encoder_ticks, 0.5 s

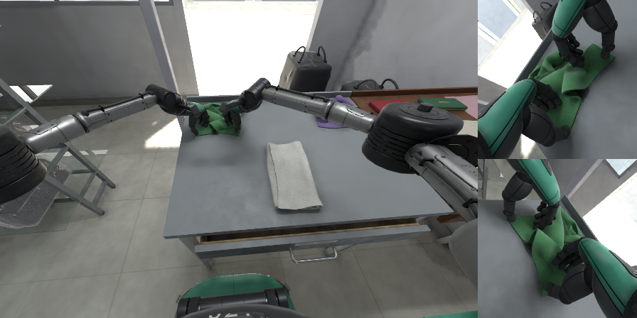R joints 86 22 -89 64 69 -44 19, 672 -34 826, 2 1 -100, 87 50 3, 32, tips 15 23 124, 21 70 126, 4 70 125, -13 70 122, -27 72 109. L joints 85 28 -90 63 80 -40 3, 681 94 817, 3 -2 -100, -84 55 -4, 39, tips 15 -20 124, 21 -73 125, 4 -74 125, -13 -75 121, -28 -76 109. Torso joints 220. Base. Head -5 42. Camera 147 -7 1265, 63 -6 -77, -9 -100 1
3024,2295,1033,2779,2832,1548,2265,32,15,23,124,21,70,126,4,70,125,-13,70,122,-27,72,109,3019,2365,1025,2761,2959,1591,2087,39,15,-20,124,21,-73,125,4,-74,125,-13,-75,121,-28,-76,109,220,0,0,2048,1991,2527

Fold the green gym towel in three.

3016,2303,1031,2789,2825,1550,2270,29,15,24,124,21,68,125,4,69,125,-13,69,122,-28,71,109,3015,2362,1025,2755,2961,1595,2082,40,15,-20,125,20,-74,125,4,-74,124,-12,-75,121,-28,-76,109,220,0,0,2048,1991,2528
